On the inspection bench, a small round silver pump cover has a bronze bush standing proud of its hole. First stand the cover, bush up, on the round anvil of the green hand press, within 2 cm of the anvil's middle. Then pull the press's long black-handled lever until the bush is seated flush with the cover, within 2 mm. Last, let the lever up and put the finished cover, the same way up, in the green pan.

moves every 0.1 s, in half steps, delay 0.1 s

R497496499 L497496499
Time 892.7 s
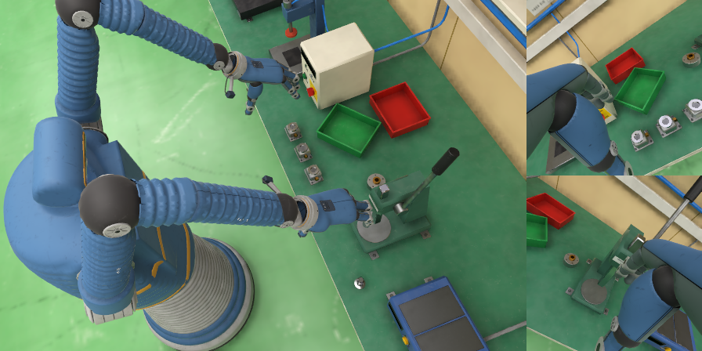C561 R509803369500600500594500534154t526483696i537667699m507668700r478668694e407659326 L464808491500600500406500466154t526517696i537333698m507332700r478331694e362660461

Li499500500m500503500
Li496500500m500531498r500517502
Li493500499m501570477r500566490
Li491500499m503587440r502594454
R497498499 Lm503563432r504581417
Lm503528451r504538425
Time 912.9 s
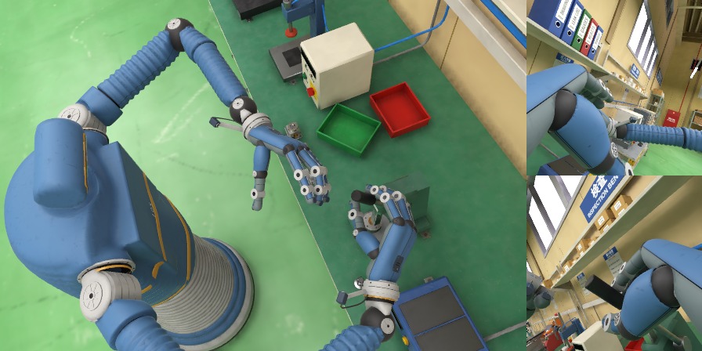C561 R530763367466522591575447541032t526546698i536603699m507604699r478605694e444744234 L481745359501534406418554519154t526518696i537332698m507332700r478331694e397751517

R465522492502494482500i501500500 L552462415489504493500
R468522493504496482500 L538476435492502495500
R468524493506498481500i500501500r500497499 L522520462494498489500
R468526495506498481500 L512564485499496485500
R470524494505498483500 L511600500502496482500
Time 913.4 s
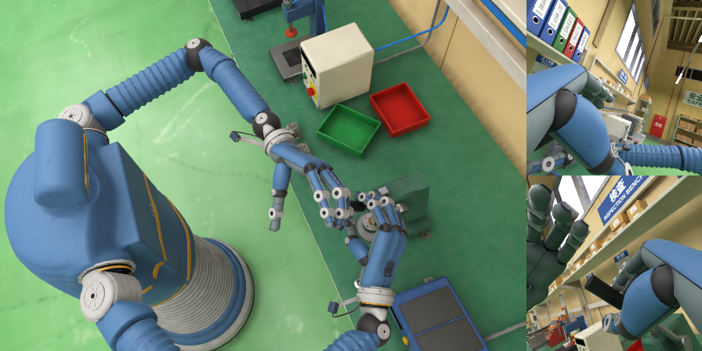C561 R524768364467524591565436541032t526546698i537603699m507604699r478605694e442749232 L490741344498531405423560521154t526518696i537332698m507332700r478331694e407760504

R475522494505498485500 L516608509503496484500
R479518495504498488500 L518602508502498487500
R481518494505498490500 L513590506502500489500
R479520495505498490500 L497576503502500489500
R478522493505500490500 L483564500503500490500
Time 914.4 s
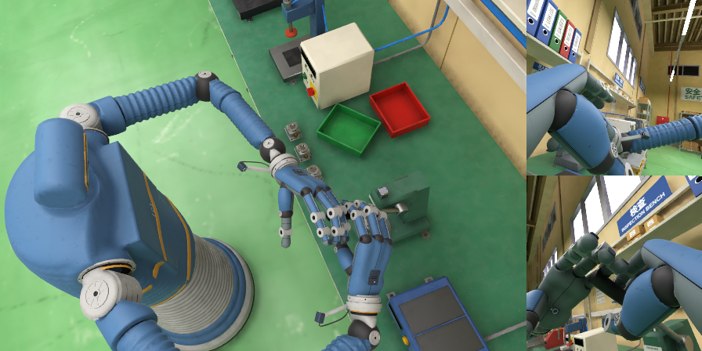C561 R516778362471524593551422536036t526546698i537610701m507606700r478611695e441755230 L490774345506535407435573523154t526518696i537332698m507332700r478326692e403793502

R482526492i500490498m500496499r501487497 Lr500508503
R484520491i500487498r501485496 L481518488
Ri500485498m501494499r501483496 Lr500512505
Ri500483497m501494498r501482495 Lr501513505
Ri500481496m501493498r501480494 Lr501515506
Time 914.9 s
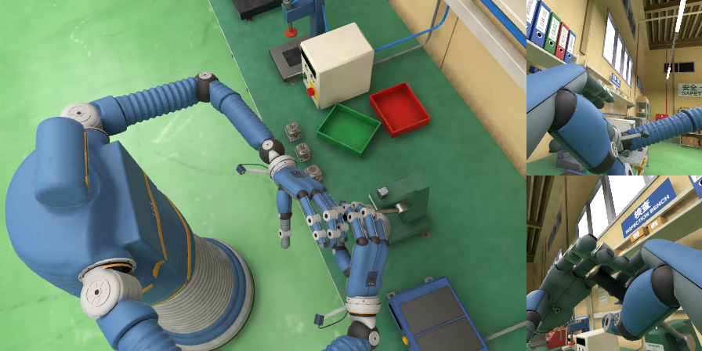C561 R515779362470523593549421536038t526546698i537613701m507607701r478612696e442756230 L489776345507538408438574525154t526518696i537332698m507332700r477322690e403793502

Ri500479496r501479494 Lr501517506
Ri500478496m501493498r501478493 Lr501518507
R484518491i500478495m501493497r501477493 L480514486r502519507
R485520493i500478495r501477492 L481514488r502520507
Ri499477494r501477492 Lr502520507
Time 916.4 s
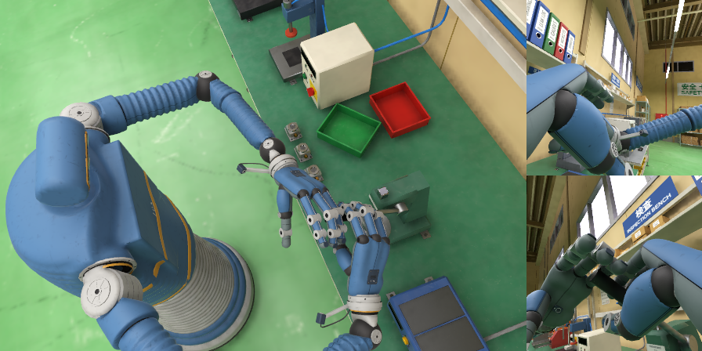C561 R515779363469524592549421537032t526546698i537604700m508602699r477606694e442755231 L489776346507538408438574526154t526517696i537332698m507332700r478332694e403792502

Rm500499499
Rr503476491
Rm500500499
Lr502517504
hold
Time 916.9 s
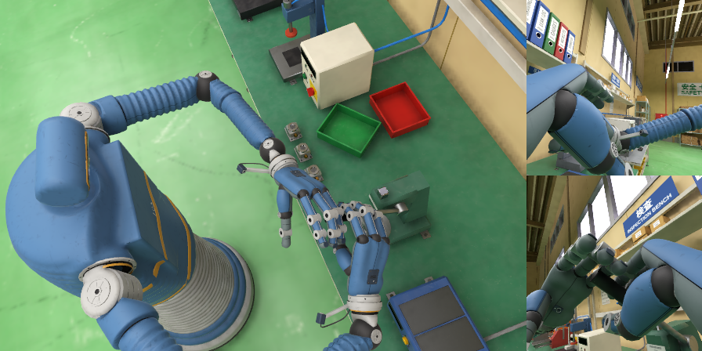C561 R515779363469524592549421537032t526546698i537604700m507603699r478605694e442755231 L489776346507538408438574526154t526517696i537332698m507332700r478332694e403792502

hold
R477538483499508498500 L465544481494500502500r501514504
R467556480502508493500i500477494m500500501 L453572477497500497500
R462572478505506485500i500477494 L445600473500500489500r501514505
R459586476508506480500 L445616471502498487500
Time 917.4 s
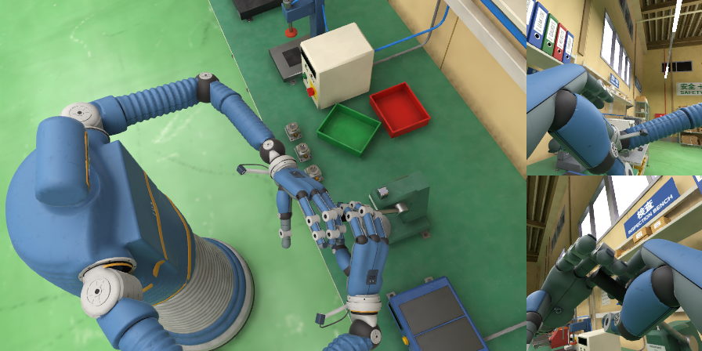C561 R514780363470524592546419536033t526546698i537605700m507604700r478605694e442757231 L488779346508539408442576528154t526517696i537332698m507332700r477328692e401797501

R461594476508506476500r502476490 L449626472502498482500r502521507
R465598479509506473500 L454634474501498480500r503523508
R469602479509506473500i500475493m500500499 L461638476501498480500r503524508
R472606481509506473500 L466642478501498480500r504525508
R476606481509506473500 L473646480501498480500r505527508
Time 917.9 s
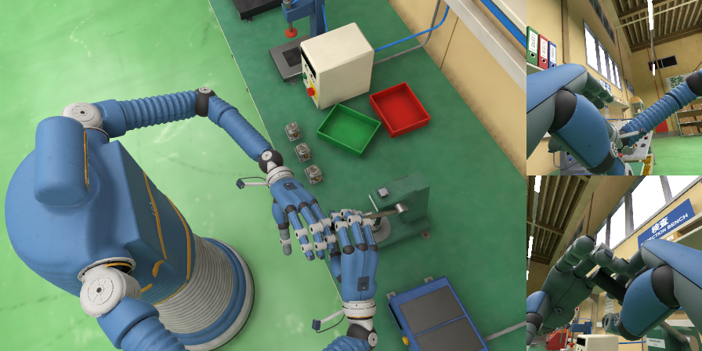C561 R510792361475522594528408529033t526546698i537605700m507604700r479605693e446764235 L484798344516544412459585534154t526518696i537332698m507332700r476325692e394816496

R481608483509506473500i499475493 L479648482503498480500r505529508
R486610484509506473500 L486650484503498480500r505529509
R490610484509506473500r501477491 L493650486503498480500r505530509
R497612486509506473500i499475493 L500652489503498478500r505530509
R502610489509506473500 L505652492503498480500r506531508
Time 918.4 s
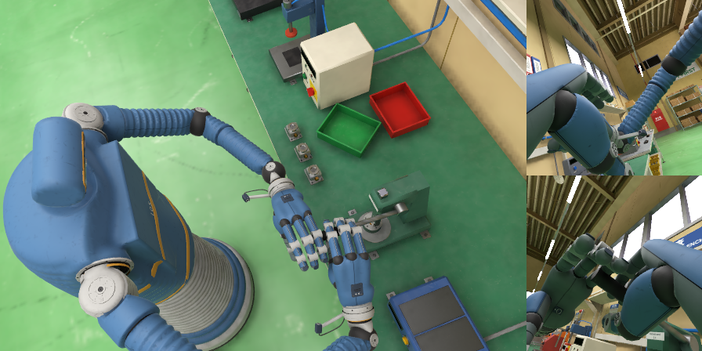C561 R508806361479519596506402521032t526546698i537605700m507604699r478604693e451773243 L484818344526545415479589541154t526518696i537332698m507332700r476328693e386834486

R505604490508506476500r501477491 L510646492504498482500r506531508
R507596491508506480500 L511632494503496486500
R509582490506506487500 L509612495501496491500
R509568488i499475493r501478492 L504594494499498498500r505529507
R507554491500506500500 L502576493
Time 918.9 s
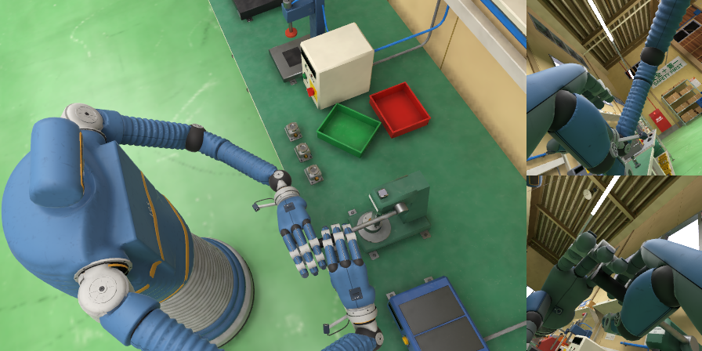C561 R509817361483515597487402513033t526546698i537605700m507604699r478604693e456781253 L488834345534543417496589545154t526518696i537332698m507332700r477330693e382842477

R506546487498506505500i499472493 L500566494r505530507
R505524483497506510500r502481492 L496538489495498517500
R501500480497506514500i499470492r502482493 L491506488495498521500r505532508
R500480477498506518500i499470492r502484494 L490470484492498524500e500494511
R502464476501506519500i499473492r502487495 L487442481490500525500
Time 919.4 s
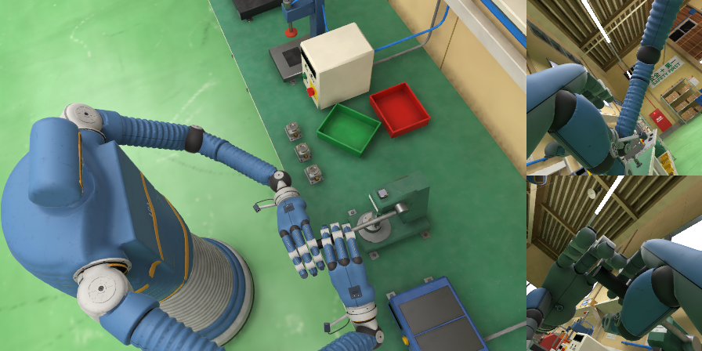C561 R508817363483519597488402517031t526546698i537601699m507604699r478597691e455778249 L487833345535544417495589546154t526518696i537332698m507332700r481338696e382840480

R503458473502504516500i499479493r502491496 L471436474490500521500r500520504
R503454473505504513500i499486495 L451438471491500516500r499506501
R503454473504504511500i499493497 L424442468493502511500r498493499
R501454480504504511500i499498499r500496498 L405446469493502511500r497477495
R501454485500504513500i500503500r499499499 L398440471493502511500r496476494
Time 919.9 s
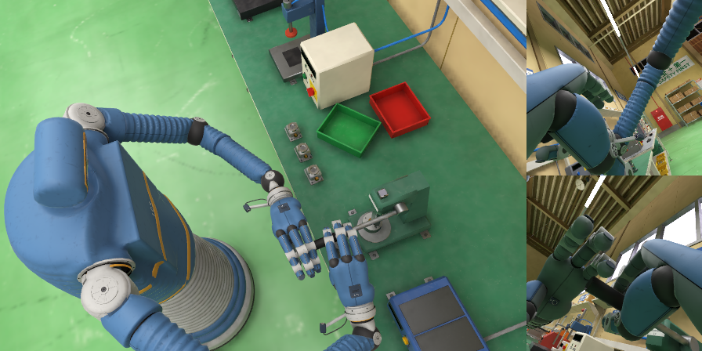C561 R509809361483519597497402519023t526546698i536586695m507604699r480591689e451772242 L479822339530545416484589542154t526517696i537332698m507332700r481355700e383836487

R501456496498502513500i500506501 L402436476492502514500
R500462500i500508501r499510503 L429450486r499491497
R499472504500500506500t501507498i501512503r499513504 L458468496
Rt501508498i501511503r499512504
Rt501509498i501508503
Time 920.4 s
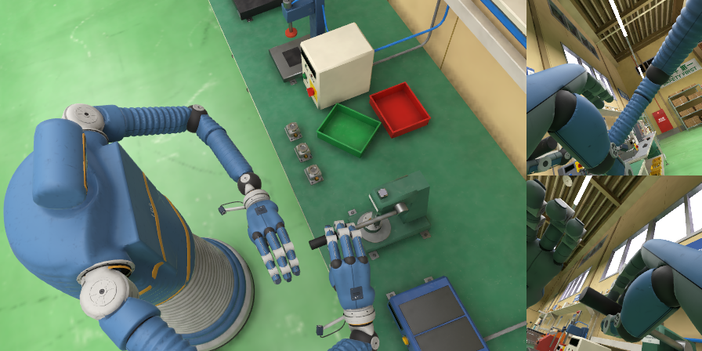C561 R509803359482519597504402520034t526541699i537597698m507604699r478601692e449770240 L464812335528544415478589539154t527517696i537332698m507332700r478332694e383830495

R498492501t500509498i500504501
Rt500510498
Rt500510498i500501500
Rt500510498
Rt499510498
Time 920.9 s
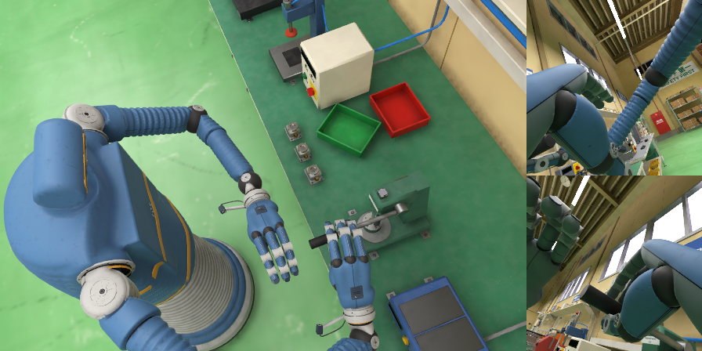C561 R509803359482518597505402519034t527544698i537603699m507604699r478604693e449770240 L464812335526544414478590539154t526518696i537332698m507332700r478332693e383831495

hold
Li499500500m500504500
Rt499508499 L496498501i496500500m500531496r499520502
Rt499508499 Li493501500m501575472r499561490
Li491501500m503588435r502597449
Lm504562429r504581422
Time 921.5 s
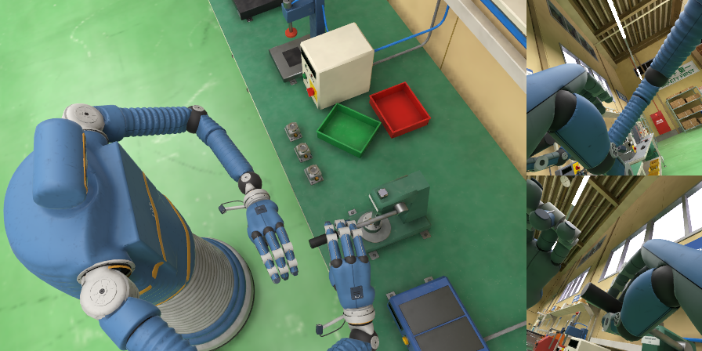C561 R509803359482518597505402519031t527547698i537604700m507604699r478604693e449770240 L464812335526544414478590539132t526518696i532333698m507388685r477375691e383831495

Lm503524450r504540431
hold
Rt498506498 L498498501500500500500m500501494r501501489
Lr500499493
Lr500499494
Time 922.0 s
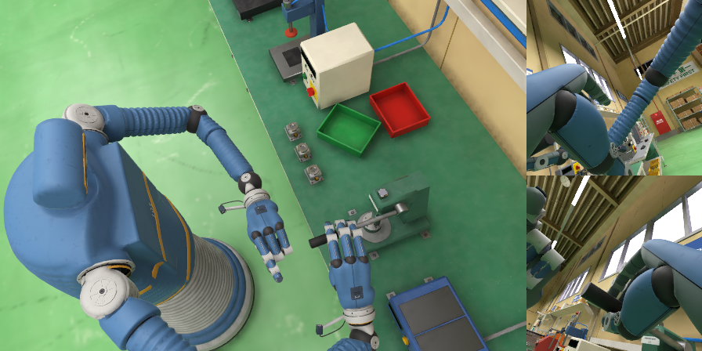C561 R509803359482518597505402519031t527547698i537604700m507604699r478604693e449770240 L464813335526544414478590539109t527518696i527335698m510430621r482437612e383831495

R499486503497500503500t498506499 L491494510t500486502i499508502
R501470504495500510500 L477492530t500482502i499512502
R505446507491500522500t498505499 L462488561501498502500t500484501i500513501
R510422511488500532500 L455490593499494504500t500489500
R516408515485500540500 L466494610500486511500t500496500
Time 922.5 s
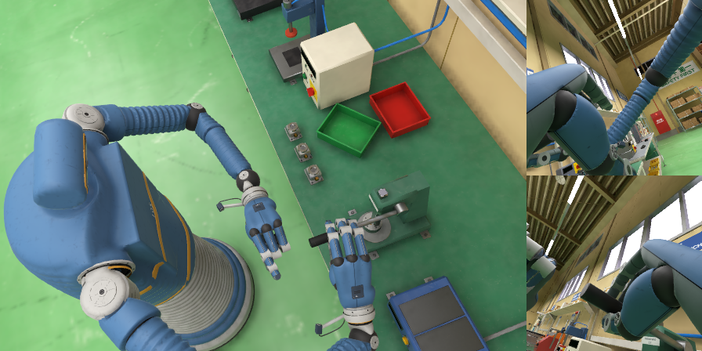C561 R510799360481519596513403522032t526545698i537604700m507604699r478604693e447766237 L461812341527544414477589539083t527500698i527351702m510430620r482435607e378829503

R524402519483500542500 L493506609499478522500t500494500i500505499
R532404518482500545500 L524518594500472528500i499500500m500500499
R538406518484502544500 L551526575499470532500t500487500i500509501m501500496r500500497
R544410516484502544500t501507498 L565530561500468534500t500498500i500502500m501500500r499500500
R549414518484504544500 L571532555500466534500i500501499m500500501r500500501
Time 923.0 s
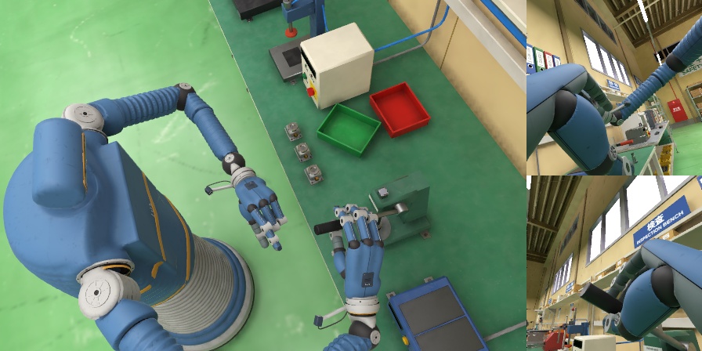C561 R515780363472524593541415534032t525546698i537604700m507604699r478604693e444755233 L463815360534548419457584532070t527489698i526357701m511430618r482435605e372818519

R556416518484504544500 L573532554502464533500i500499499
R561420520484504544500t501506499 L573532554502464533500t500498500
R564426523484504544500t501506499 L573532554503464533500t500487500i501511501m500500496r500500496
R568432524489508545500 L575532554503464533500t500498500i500503500m500499500r500500499
R571438525490512544500 L574532552503464533500t500505500i500499500m500500501r500500501
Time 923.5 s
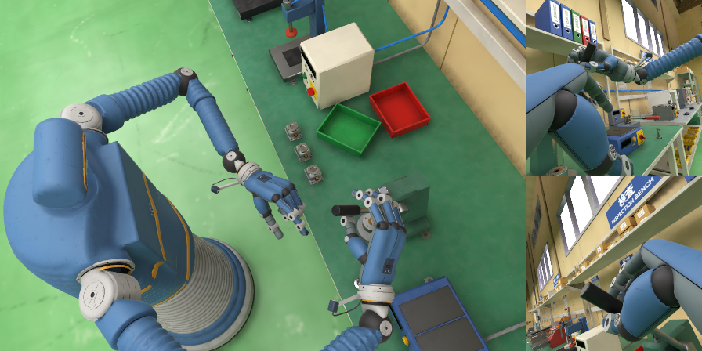C561 R527765368465524591566438542032t526546698i537604700m507604699r478604693e446744237 L479822372540557428431570517063t527484698i527362700m511430618r482435605e380802523

R574444528493516545500t501506499 L574530552503464533500i499495499e553430487
R577450529490518544500 L574530552504464535500r500500501e553434481
R577456531490520544500 L574530550504464535500
R580462533490520542500 L574530552504462535500
R583470534488520543500 L576530551503462533500
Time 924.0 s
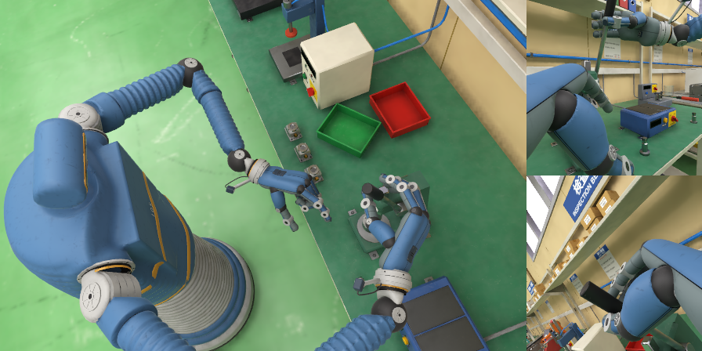C561 R543755373467518593586466538032t526546698i537604700m507604699r478604693e450734244 L495830382541567438414551498072t527492698i526358699m510430620r482435607e389790520

R583476536488520543500 L575528549503464533500e555448459
R585482535486520543500 L576528551503464533500
R585490535485522542500 L575528549503464533500
R585496535483522540500 L575528549503462533500
R583502536480520539500t501504499 L575528549503462533500e555462440
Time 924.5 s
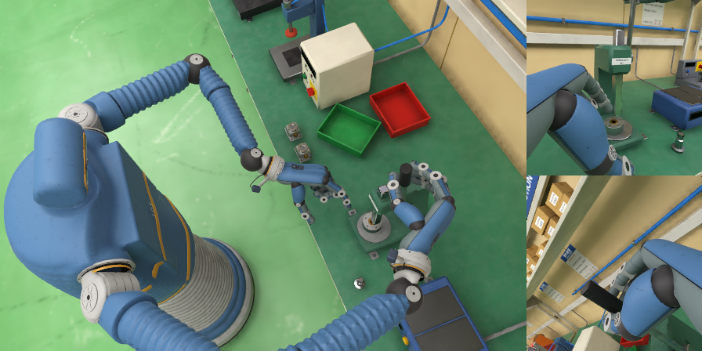C561 R561752380473516595596498528031t526547698i537604700m507604699r478604693e454720260 L511838393538577449408529475072t527492698i526358699m510430620r482435607e399780513

R581508534480520539500t501504500 L578528550503462533500e554466433
R571510532483516534500 L575528549501464532500e550474433
R556510524486512526500 L575526549503466531500e550480426
R538508516490506519500 L565522544501468527500e546484428
R518506508493504509500t501503499 L553516534503474520500e538492435
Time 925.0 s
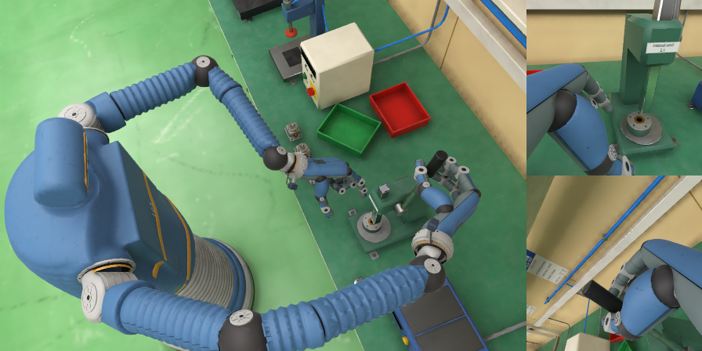C561 R577754386477520595595525517031t527547698i537604700m507604699r478604693e459713280 L527845404530586457412507452072t527492698i526358699m510430620r482435607e408774501

L534510522503480514500
L517502511
hold
R494498502 L499496503
hold
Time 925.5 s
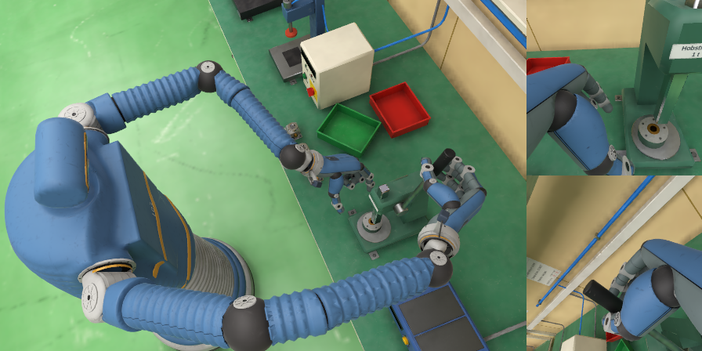C561 R579754386478522595595528515031t527547698i537604700m507604699r478604693e459712282 L533848408526588461418499443072t527492698i526358699m510430620r482435607e411772495

Rt500502499
hold
Rt500501500
L498496501
Rt499501500 L500496500
Rt499501500
hold
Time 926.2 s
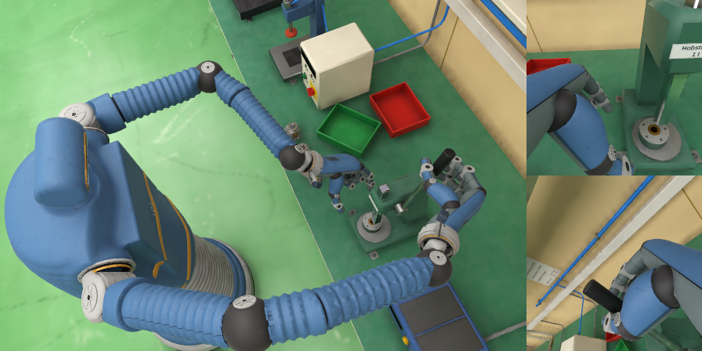C561 R579755386478522595595528515031t527547698i537604700m507604699r478604693e459712282 L533848408527588462418500443072t527492698i526358699m510430620r482435607e411772495

Rt499500500
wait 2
Rt499492500i500508500m500508500r500508500 L506508487t500493500i501506500
R497496497t499481499i500516500m500516500r500515500 L516520473t500490500
R503492480t500478499i500518500m500518500r500515500 L527534456i500506500
R510488458t501487500r500512500 L532538448t500497499i500506500
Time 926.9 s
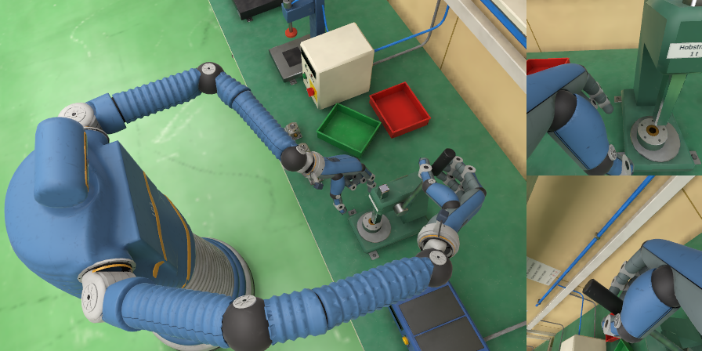C561 R579755386478522595595528515054t526535698i537615700m507615699r478615694e459712282 L535850405526588461418500443063t527485698i527363699m510430620r482435607e413774491

R518482432 L534536447t500502499i500502500
R522478415t500501501 L532528448t500494500i501509500m500500498r500500498e526534418
R524476408499500503500 L530518453t500498500i500501500m500499500r499500500
R525476410t500501500 L527510456t500493500i500507500m500500498r500500499
R519478425 L522506462t499502500i499497500m500500501r500500501
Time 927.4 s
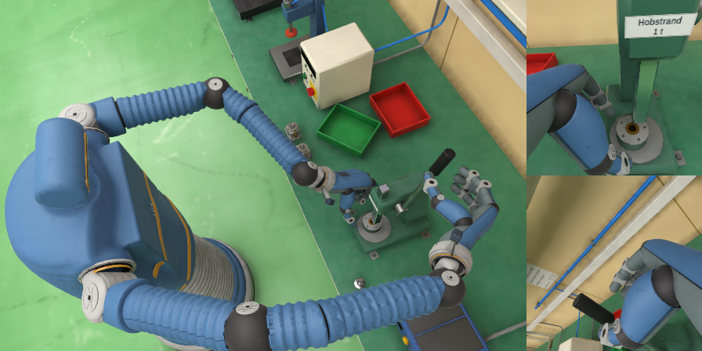C561 R584752371478522595594529515071t526527698i537623700m507623699r478623694e460715280 L543857395525589461417499444055t527480698i527370700m510430619r481435606e418778477

R514484444 L518504468
R505490466 L511500479
L505498490t500501500
R495494498
hold
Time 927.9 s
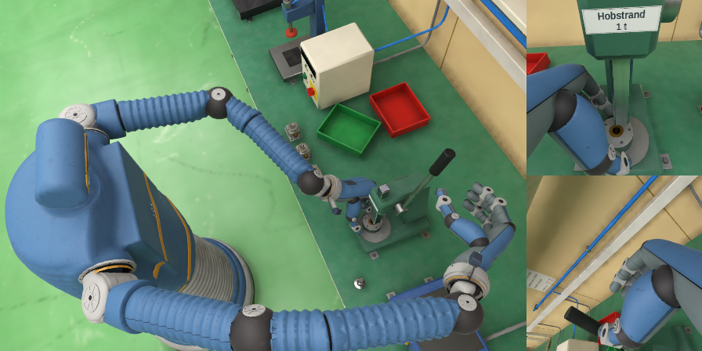C561 R588750361478522595594530515070t526527698i537623700m507623699r478623694e461718279 L546858389526589462418500443057t526482698i526368700m510430620r482435606e419778472

hold
hold
Lt500491500i500509500
R494496500 L497496499t500487500i500512500
Li500512500
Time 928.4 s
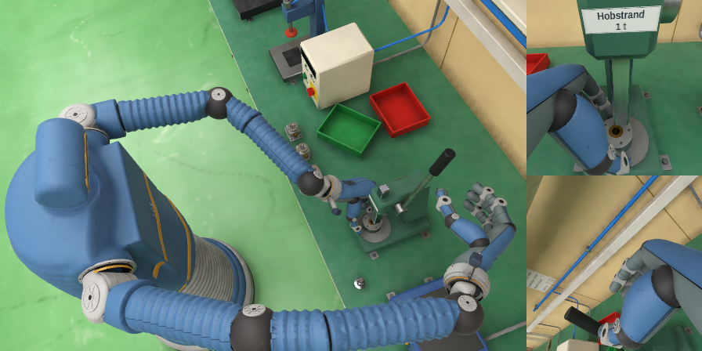C561 R588750361478522595594530515070t526527698i537623700m507623699r478623694e461719279 L547858389527588462418500443047t526475698i526375700m510430620r482435606e419778471

Lt500490500i501512500
Lt500502500i500501500
Lt501496499i501506499m500500498r500500498
Lt501484497i502516497m500501495r500500495
Lt502472494i504527494
Lm500500495r500500495
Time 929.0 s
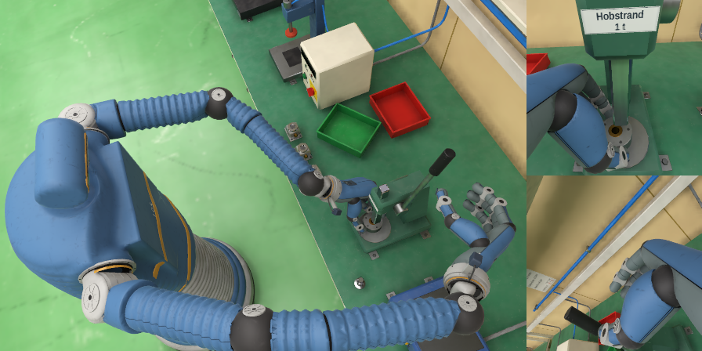C561 R588750361478522595594530515070t526527698i537623700m507623699r478623694e461719279 L547858389527588462418500443037t527469698i527383699m511431616r482435603e419779471

Lt502470494i504530493m500500495r500500495
Lm500500495
Lm500500495r500499496
Lt503470494m500500495r500499496
Lm500500495r500499496
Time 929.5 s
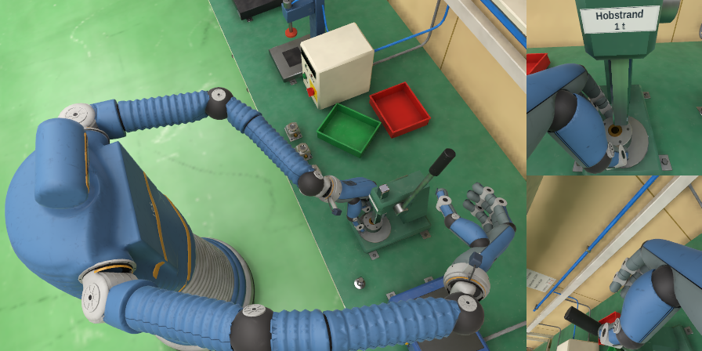C561 R588750361478522595594530515070t526527698i537623700m507623699r478623694e461719279 L547858389527588462418500443036t526468697i527383699m511431609r482435596e419779471

Lm500500495r500499496
hold
Lm500498497r500498497
hold
hold
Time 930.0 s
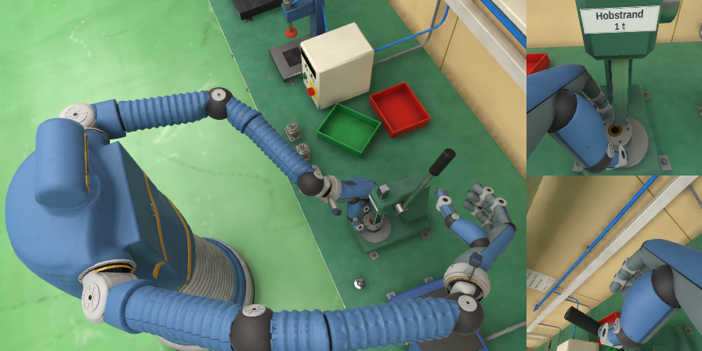C561 R588750361478522595594530515070t526527698i537623700m507623699r478623694e461719279 L547858389527588462418500443036t526468697i527383699m511429602r481433591e419779471

L494494502
hold
hold
hold
L487480516
L476468532
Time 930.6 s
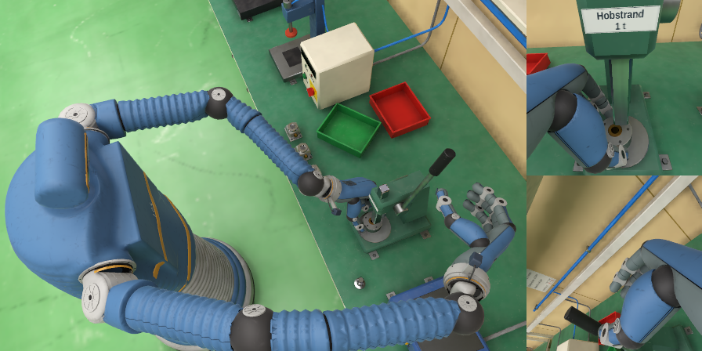C561 R588750361478522595594530515070t526527698i537623700m507623699r478623694e461718279 L546858389527588462418500443037t526468697i527383699m511429602r481432590e419778472

L459464562e483490564
L447468583498498501500e474494582
L449470604499488503500e472494581
R492496503 L459464615499480503500e473488572
L472456623499468503500
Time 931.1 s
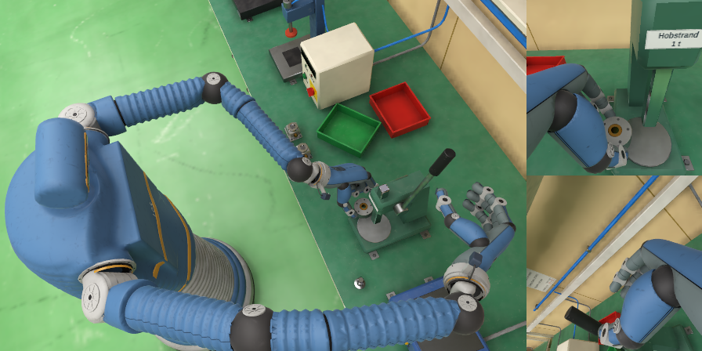C561 R588750362478522595594530515070t526527698i537623700m507623699r478623694e461719279 L538851406530588463421501438036t526468697i527383699m511429602r481432590e414775490

L486448626499460503500
L494444630499454503500
R494496500 L497446631501452504500e496480512
L499452632501452504500
L499460632501452504500
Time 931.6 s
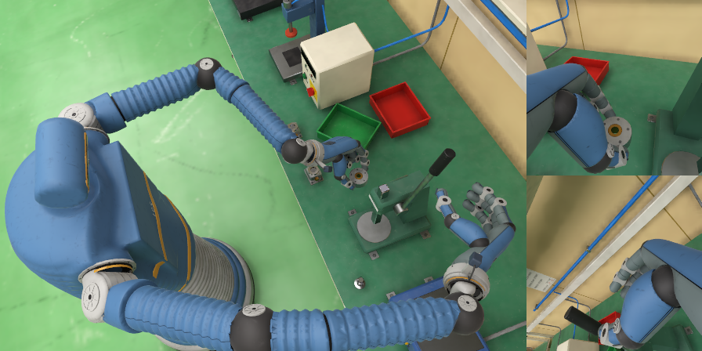C561 R588750361478522595594530515070t526527698i537623700m507623699r478623694e461718279 L537842433540588473444500417036t526468697i527383699m511429602r481432590e410770498

L499474632501450502500
L499484632501450502500
L499496632503448501500e510510481
L499506632503450501500
L499516632503448501500t505470494m500499499r500499500
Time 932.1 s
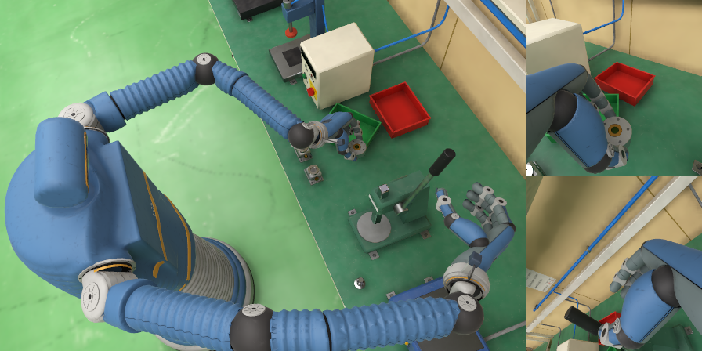C561 R588750361478522595594530515070t526527698i537623700m507623699r478623694e461719279 L538840460545588488476499403036t526468697i527383699m511429602r481432590e409769500

L499524632502450499500
L500528628502450499500
L498530622502452499500
L499524603502460499500e523532451
L497516578504470499500e518528457
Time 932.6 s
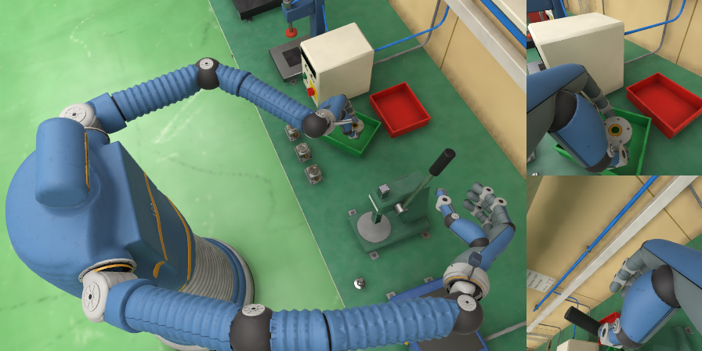C561 R588750362478522595594530515070t526527698i537623700m507623699r478623694e461719279 L539846486546589503509499400037t527468697i527383699m511428601r481431590e411772497

L497508546504482499500
L496502523
L495498508502496499500
hold
hold
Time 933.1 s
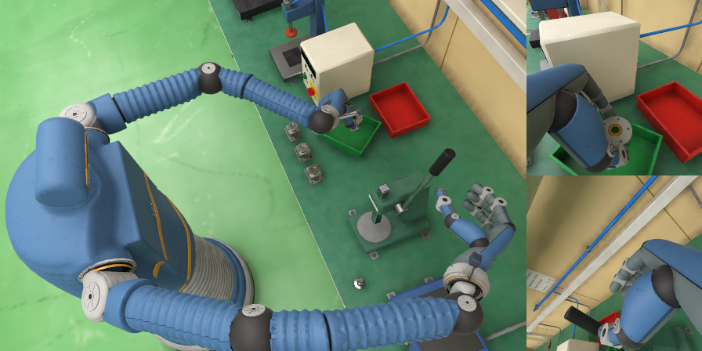C561 R588750361478522595594530515070t526527698i537623700m507623699r478623694e461719279 L539848492546588508517500401037t527468697i527383699m511428601r481431590e411774495

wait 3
L496496501
Lt502471494
hold
L496496501
hold
hold
L496514501
